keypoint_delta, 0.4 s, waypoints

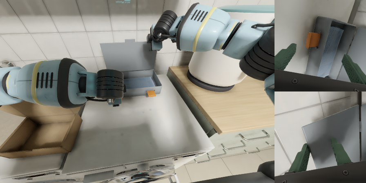R 84 173 604, -12 56 82, 7 83 -56, 47. L -103 308 329, -15 73 66, -10 -68 73, 101. Base. Head -7 43. Camera 428, 0 68 73, 100 0 0

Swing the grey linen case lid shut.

R511518426501506497500498501 L499501502501500499500499499 B500500500 E500500
